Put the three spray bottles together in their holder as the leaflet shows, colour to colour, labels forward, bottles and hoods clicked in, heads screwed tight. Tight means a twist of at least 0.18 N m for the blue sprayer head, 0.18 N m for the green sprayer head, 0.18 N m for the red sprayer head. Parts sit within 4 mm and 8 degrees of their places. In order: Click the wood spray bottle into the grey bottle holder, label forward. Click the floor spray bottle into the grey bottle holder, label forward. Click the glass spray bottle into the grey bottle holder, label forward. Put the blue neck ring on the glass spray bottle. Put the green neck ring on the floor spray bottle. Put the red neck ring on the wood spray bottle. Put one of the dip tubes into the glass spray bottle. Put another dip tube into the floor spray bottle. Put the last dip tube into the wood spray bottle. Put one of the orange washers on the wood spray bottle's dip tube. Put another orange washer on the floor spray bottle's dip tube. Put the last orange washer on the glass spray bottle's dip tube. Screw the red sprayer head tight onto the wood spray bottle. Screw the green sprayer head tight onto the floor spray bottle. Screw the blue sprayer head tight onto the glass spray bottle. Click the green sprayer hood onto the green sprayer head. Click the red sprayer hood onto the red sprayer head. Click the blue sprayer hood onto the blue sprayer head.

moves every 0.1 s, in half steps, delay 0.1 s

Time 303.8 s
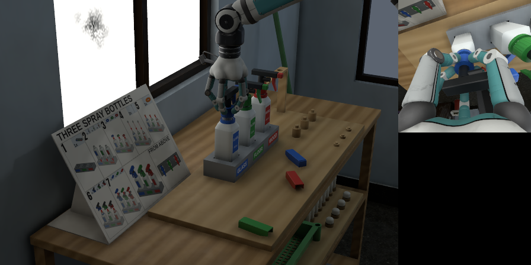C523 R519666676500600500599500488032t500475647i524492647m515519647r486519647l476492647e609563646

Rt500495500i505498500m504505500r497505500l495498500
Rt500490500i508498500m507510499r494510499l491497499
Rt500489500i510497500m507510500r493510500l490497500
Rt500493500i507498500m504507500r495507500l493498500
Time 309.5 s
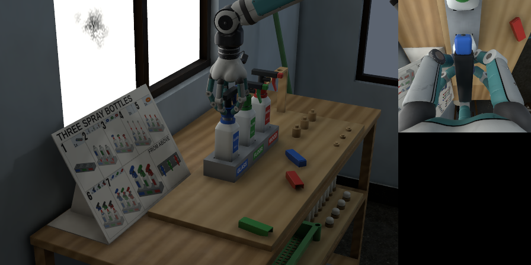C523 R519666676501600500505500400031t500477646i522492646m514518646r486520646l478493646e608563646

R502496501502602501500
R502496501499604502500
R502496501499604502500
R502496501500604500500
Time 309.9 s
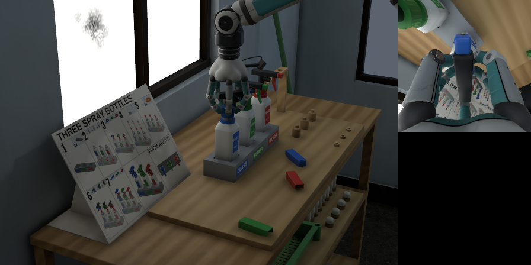C523 R519666676500600500434500425031t500477646i522492646m514518646r486520646l478493646e609563646

R502496501500604500500
R501498503500604500500
R503498503499604502500
R504496501499604502500
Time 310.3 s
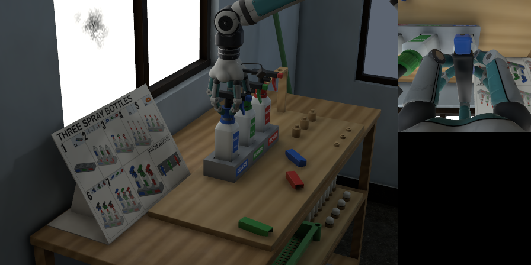C523 R519666676501600500400501505031t500477646i522492646m514518646r486520646l478493646e608563646

R502496501500602500500
R502498501500602500500i488506494m491490493r507487493l513503493
R504498501500604500500
R504498501500604500500
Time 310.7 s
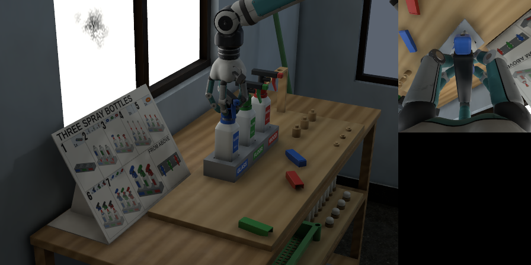C523 R519667676500600500426500567031t500477646i522492646m513518646r486520646l478493646e608563646

R503498503500604500500
R504496501502604501500
R504498501502604501500
R502498501500604500500
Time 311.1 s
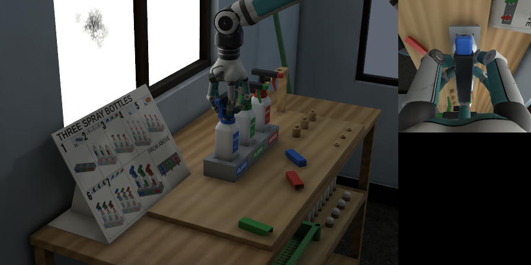C523 R519667676501600500496500600031t500477646i522493646m513518646r486519646l478492646e608563646

R502500501500602500500
R504500501500602500500
R504500501500604500500
R504500501502604501500
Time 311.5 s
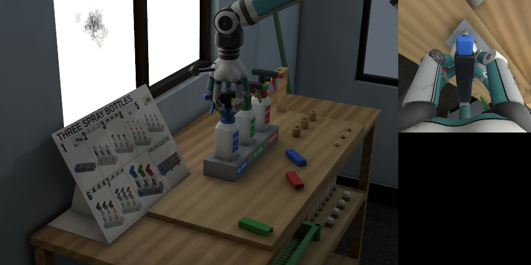C523 R519667676500600500568500573031t500477646i522493646m513518646r486519646l478492646e608564647

R502500501502604501500
R502500501500604500500i489505494m492490494r508488493l512504494
R504500501500576500500t500505498i495502498m496495498r504494497l506502498
R504498501500532500500t500499500i500500501m500499500r500499500l500499500
